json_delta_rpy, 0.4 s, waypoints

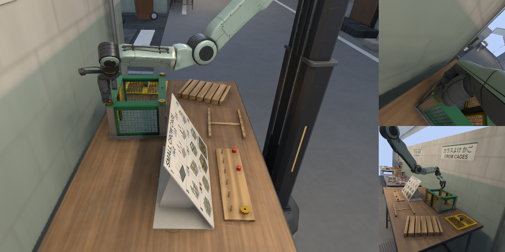R 753 24 198, 1 0 -100, 23 -97 0, 0, tips 34 53 144, 30 66 149, 9 71 151, -13 51 67. Base. Camera 559 1072 737, -13 -83 -55, -99 13 3

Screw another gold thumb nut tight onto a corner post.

{"arm": {"position": {"x": -6.5, "y": 2.7, "z": -0.9}, "rotation": {"roll": 0.3, "pitch": 1.0, "yaw": 0.1}, "grip": 0.15, "thumb": {"thumb_x": -9.8, "thumb_y": -19.1, "thumb_z": 3.8}, "index": {"index_x": 0.3, "index_y": 12.1, "index_z": 0.7}, "middle": {"middle_x": -0.4, "middle_y": 8.4, "middle_z": -1.5}, "ring": {"ring_x": 0.0, "ring_y": -1.1, "ring_z": 7.8}}}
